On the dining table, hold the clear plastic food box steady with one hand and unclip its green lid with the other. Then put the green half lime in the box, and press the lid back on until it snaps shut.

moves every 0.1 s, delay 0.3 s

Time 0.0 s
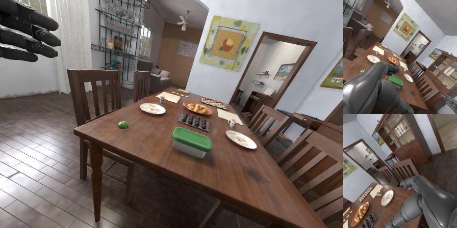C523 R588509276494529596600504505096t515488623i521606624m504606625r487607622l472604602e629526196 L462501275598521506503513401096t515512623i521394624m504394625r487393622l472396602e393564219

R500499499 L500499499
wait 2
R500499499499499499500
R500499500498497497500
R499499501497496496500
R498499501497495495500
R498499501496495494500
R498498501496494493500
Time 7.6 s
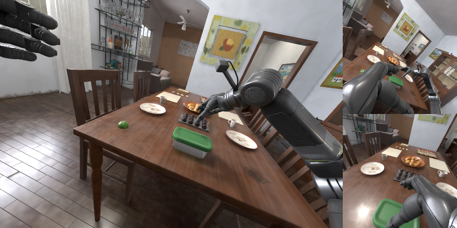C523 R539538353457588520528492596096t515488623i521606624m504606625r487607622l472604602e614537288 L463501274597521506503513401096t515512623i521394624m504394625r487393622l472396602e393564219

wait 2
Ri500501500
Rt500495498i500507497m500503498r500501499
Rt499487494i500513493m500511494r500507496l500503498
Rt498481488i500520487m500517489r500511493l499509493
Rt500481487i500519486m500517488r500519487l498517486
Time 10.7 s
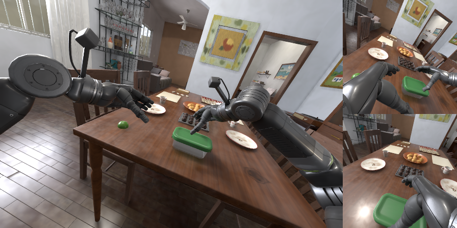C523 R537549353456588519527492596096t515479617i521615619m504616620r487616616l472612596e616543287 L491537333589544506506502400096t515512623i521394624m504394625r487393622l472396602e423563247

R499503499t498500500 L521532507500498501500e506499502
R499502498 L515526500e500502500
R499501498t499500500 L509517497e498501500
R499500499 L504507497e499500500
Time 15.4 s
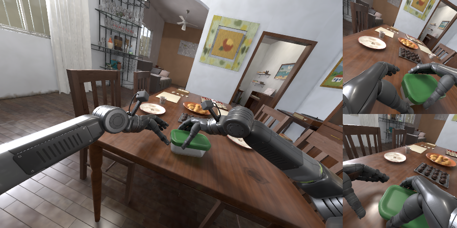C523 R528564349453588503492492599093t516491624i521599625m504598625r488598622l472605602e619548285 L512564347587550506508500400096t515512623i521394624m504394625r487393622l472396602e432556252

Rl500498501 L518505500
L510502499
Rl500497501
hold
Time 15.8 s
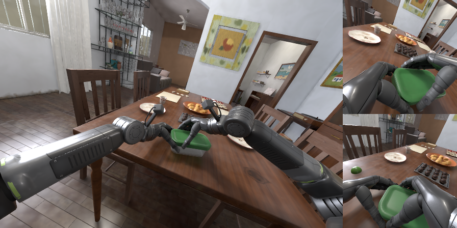C523 R528564349453588503492493599093t515490624i521598625m504598625r488598622l472603603e619548285 L523571348586551506507500400096t515512623i521394624m504394625r487393622l472396602e440555254

Rl499497502
hold
Lm500506500r500506500l500504502
Lm500511500r500511500l500508504
Rm501485500l499499501 Lm500512500r500512500l500508504
Lm500512500r500512500
Lt501498500i500501500m500499500r500501500l500501500
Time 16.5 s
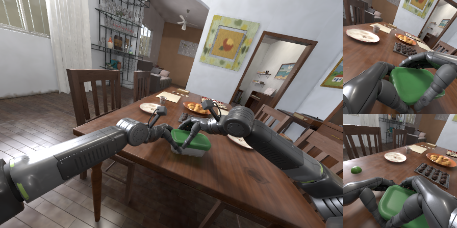C523 R528564349453588503492492599093t515490624i521598625m504598625r488598622l472601604e619548285 L525571348586551506508500400096t515513623i521394624m504395625r487394622l472396603e442555255

Lt501482504i500509503m500501500
Lt501465504i500518504m500504500
Lt502455501i500524504m500510499r500498500
Lt504463500i500524504m500508500
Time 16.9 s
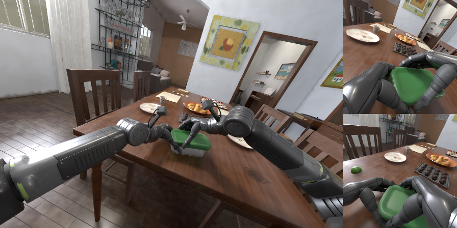C523 R528564349453588503492492599093t515490624i521598625m504598626r488598622l472602604e619548285 L525571348586550506508500400096t515512623i521394624m504408625r488408622l472404607e442555255

L501498499t504462496i500526501m500514498r500504500l501503502
Lm500515498r500506500l501505503
R498498497t497545502i500471501 Li501521500
R498497498 Lt504461496r500503500
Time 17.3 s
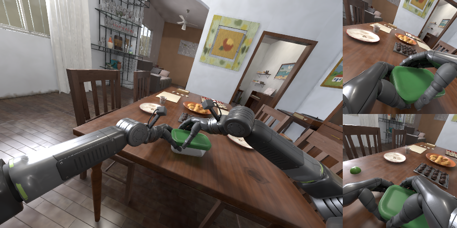C523 R529564349453588504493492599093t515490624i521599625m504598626r488598622l472602604e619548285 L525571348586550506508500400075t514496626i520403627m504409625r487404622l472404606e441555255

R498495498 Li501516501m500514499l499500500
R498494497 Ll500501500
R498493497
R498493497
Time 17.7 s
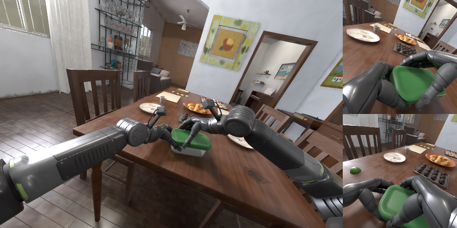C523 R529564349453588504493492599093t515490624i521598625m504598626r488598622l472602604e619548285 L525571348586550507508500400071t514497626i519409627m504411625r487409622l473408608e442555255

R498493497
R498493498t499545502 Lt501481500i500508501m500507500
R499493498 Lt499500500i499500500m500501500
R499493498 Lt500501500i500499500m500499500r500499500l500499500
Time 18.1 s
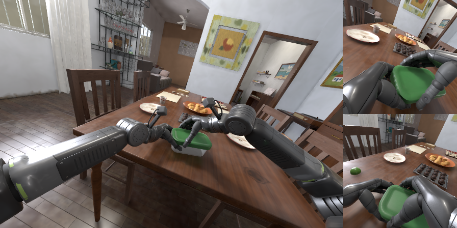C523 R529562349453588503493492599093t514490624i521598625m504598626r487598622l472602604e619548285 L525571348586550507508500400071t514496626i520409627m504410625r488410622l473409608e441555255

R500492498 Lt500501500i500499500m500498500r500498500
R500491498 Lt500501501i500498501m500498500r500497500l500499500
R500490498 Lt501501500i500498500m500497500r500496500l500497499
R499489499t500544502 Lt501509499i501492499m500488500r500490500l500491496
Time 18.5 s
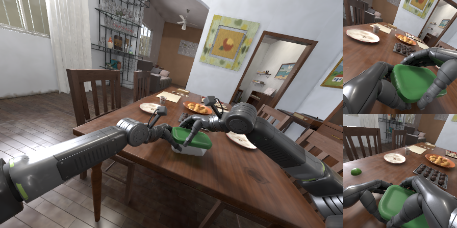C523 R529561349453588503492492599093t514490624i521598625m504598626r488598622l472601604e619547285 L525571348586551507508500400075t514499626i519408627m504409625r488410622l473409608e442555255

R499488499e497495503 Lt502512497i502489497m500486500r500486500
R501486499e498494502 L494496498i502489497l499492496
R506483500e499495499 L484492497i501494499m500496500l499494497
R509481507e498495501 L471484495i500499500e480494495
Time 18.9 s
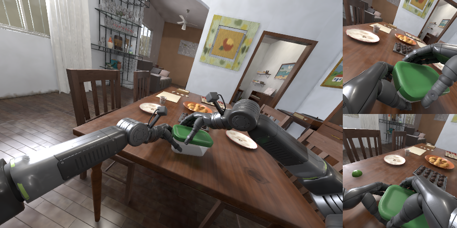C523 R529558349453588503492492599093t514490624i521598625m504598626r488598622l472601604e618547286 L525571348586551507508500400082t514502626i520404627m504404625r487405622l473405607e442555255

R509479517 L459475495e473487492
R505482523 L458471495e475487491
R502486522t501544502 L465473495e482489492
R501493515 L479482495e491493495
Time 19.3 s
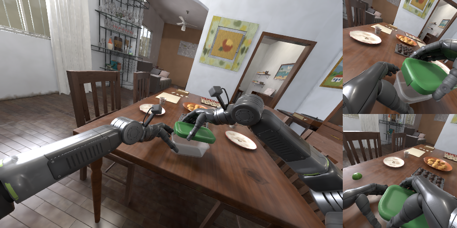C523 R530553350453588503492492599093t514490623i521598625m504598626r488597622l472601604e617545286 L519569348586551507508500400096t516512623i521394624m504394625r487394622l472396602e437554254

R500497507 Le498497499
L498497499
hold
hold
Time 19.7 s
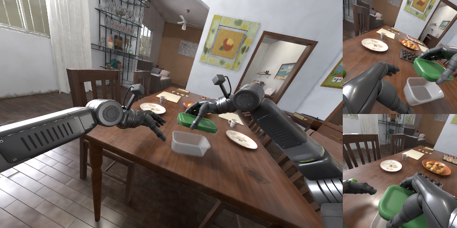C523 R533547358453588503492492599093t515490624i521598625m504598626r488597622l472601604e614542289 L506559347586551507508500400096t516512623i521394624m504394625r487393622l472395602e429548250

R500498498
R500498498i499471500r500494500l501500500
L500499498
hold
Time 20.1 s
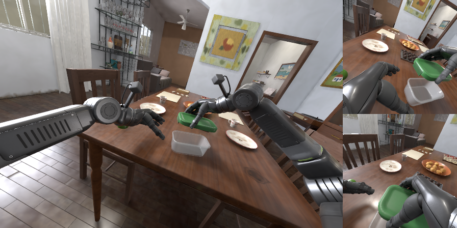C523 R533547359453588503492492599093t516490624i521598625m504598626r488597622l472601604e614542289 L505559347586551506508500400096t516512623i521395624m504394625r487393622l472395602e429548250

Rm500485500r500493501l500501499
hold
hold
Rr500494500l499500500
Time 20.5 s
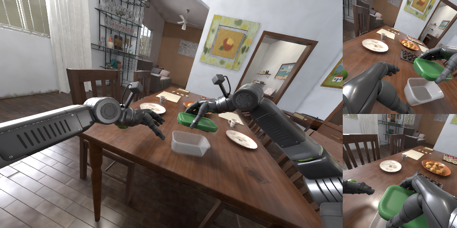C523 R533547359453588503492492599093t516490624i521598625m504598626r488597622l473601604e614542289 L505559347586551506508500400096t516512623i521395624m504394625r487393622l472395602e429548250

hold
hold
hold
hold
Rt498544503r501493501
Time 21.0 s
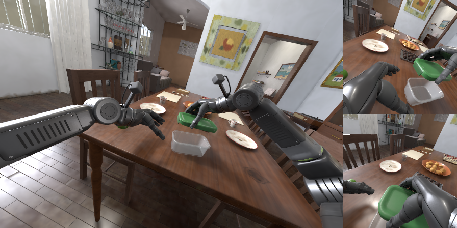C523 R533547359453588503492492599093t516489623i521597625m504597626r487596622l472600605e614542289 L505559347586551506508500400096t516512623i521395624m504394625r487393622l472395602e429548250

hold
hold
Rt498544503r500495500
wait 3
Rr501494501l499502499
hold
hold
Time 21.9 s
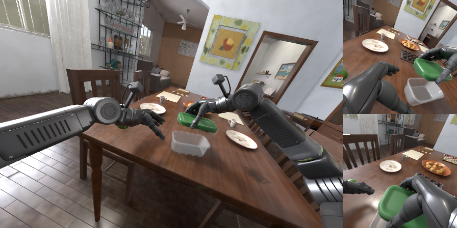C523 R533547359453588503492492599094t515488623i521597625m504597626r487596622l472600604e614542289 L505559347586551506508500400096t516512623i521395624m504394625r487393622l472395602e429548250

Rt500544503m500486500r500495500l500502499
hold
Rt501543503l500498501
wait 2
Rr500493501l501500500
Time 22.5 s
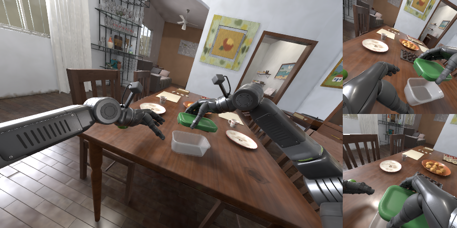C523 R533547359453588503492492599094t514489623i521597625m504597626r487597622l472603603e614542289 L505559347586551506508500400096t516512623i521395624m504394625r487393622l472395602e429548250

Rl500503498
Rl499500500
Rr501494500l500498501
Rt501543503l500497502
hold
